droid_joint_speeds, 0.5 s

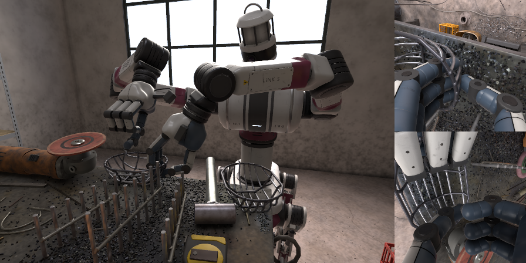R joints 146 52 96 104 79 88 -126, 749 -274 98, 56 -3 -83, 83 -5 56, 0, tips 0 0 146, 23 11 109, 0 12 108, -23 11 109. L joints 151 -7 69 54 -46 -58 -35, 742 -192 32, 13 -48 -87, -1 87 -48, 0, tips 0 6 140, 23 -10 143, 0 -7 142, -23 -9 143. Torso joints 19. Camera 1177 22 266, -92 -28 -28, -28 96 -1

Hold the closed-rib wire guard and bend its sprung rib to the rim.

[0.01, -0.06, -0.01, 0.01, 0.00, 0.01, 0.06, 1.00, 0.000, 0.000, 0.000, 0.000, 0.000, 0.000, 0.000, 0.000, 0.000, 0.000, 0.000, 0.000, 0.02, 0.08, -0.01, 0.11, 0.00, 0.03, 0.01, 1.00, 0.000, -0.004, -0.003, 0.000, 0.000, 0.000, 0.000, 0.006, -0.003, 0.000, 0.004, -0.002, 0.000]
